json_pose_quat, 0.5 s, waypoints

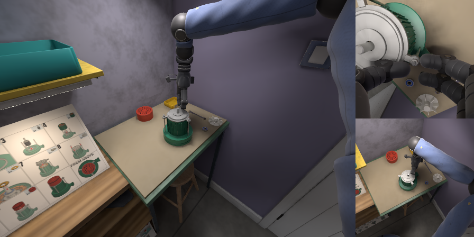R 747 -131 156, -14 5 -99, 99 -7 -14, 12, tips 0 -18 158, 15 17 160, -15 17 160. Base. Head -8 36. Camera 143 -17 534, 79 -12 -60, -15 -99 0
{"arm": {"position": [0.747, -0.131, 0.156], "rotation": [0.063, -0.732, -0.678, 0.034], "gripper": 0.012, "thumb": [0.000, -0.018, 0.158], "index": [0.015, 0.017, 0.160], "middle": [-0.015, 0.017, 0.160]}, "base": [0.000, 0.000, 0.000], "head": [-0.147, 0.632]}

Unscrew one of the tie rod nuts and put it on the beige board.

{"arm": {"position": [0.747, -0.131, 0.157], "rotation": [0.061, -0.726, -0.684, 0.032], "gripper": 0.002, "thumb": [0.000, -0.014, 0.158], "index": [0.015, 0.012, 0.160], "middle": [-0.015, 0.012, 0.160]}, "head": [-0.145, 0.632]}
